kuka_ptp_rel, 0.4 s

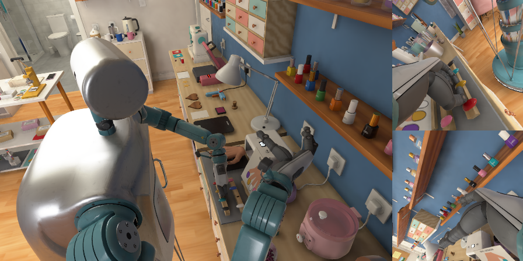R joints 33 16 -13 131 48 -56 96, 471 -46 482, 10 98 14, 99 -9 -9, 96, tips 15 -12 123, 21 106 124, 4 106 125. L joints 27 49 -49 103 -100 60 121, 357 183 25, 0 0 -100, 0 100 0, 4, tips 17 -32 106, 18 -58 108, 6 -44 74. Torso joints 347. Base. Camera 203 -489 863, 9 80 -59, 98 -18 -9

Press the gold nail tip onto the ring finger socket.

L: PTP_REL {A1 0.36, A2 0.03, A3 0.08, A4 0.30, A5 0.05, A6 0.37, A7 0.43}
L: GRIP(0.2)
L: SET_thumb({thumb_x 0.0, thumb_y -2.3, thumb_z -0.9})
L: SET_index({index_x 0.3, index_y 3.2, index_z -0.8})
L: SET_middle({middle_x 0.4, middle_y 0.1, middle_z -4.2})
